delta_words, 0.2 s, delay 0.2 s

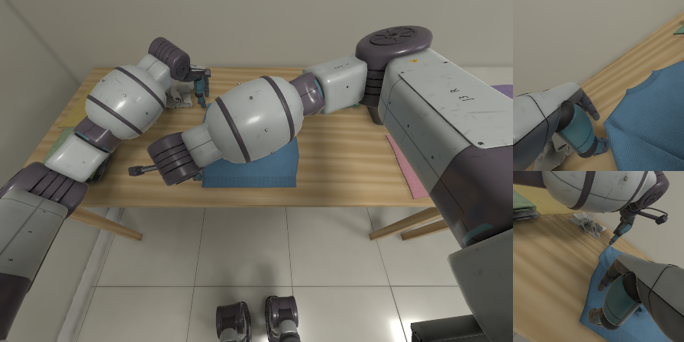R -182 531 322, 0 100 0, -6 0 100, 25, tips 22 26 153, 22 90 155, 9 54 93. L -213 532 655, 0 100 0, -6 0 -100, 27, tips 21 -25 154, 22 -90 155, 9 -55 93. Base. Head -6 60. Camera 1381, 0 86 50, 100 0 0

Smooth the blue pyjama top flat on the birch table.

R down 3 away 1 open 1t500500500i500500500m500500500 L right 1 down 2 near 1 tipaway 0 close 1t500500500i500500500m500500500 B500500500
